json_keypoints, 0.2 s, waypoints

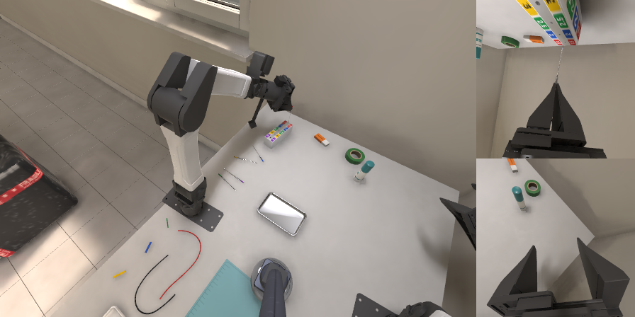R 367 -298 179, 59 29 -75, 72 -61 34, 75. L 504 185 124, 63 -64 -44, 71 71 -1, 3. Camera -97 37 636, 50 30 -81, 51 -86 0
{"right": {"points": [296.2, -333.3, 269.6, 332.9, -269.6, 163.5, 401.6, -327.1, 195.4]}, "left": {"points": [428.3, 262.3, 176.1, 512.1, 193.4, 123.6, 496.0, 177.4, 123.8]}}

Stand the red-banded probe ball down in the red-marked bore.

{"left": {"points": [428.7, 262.2, 176.1, 511.7, 192.3, 123.9, 497.5, 178.2, 124.1]}}
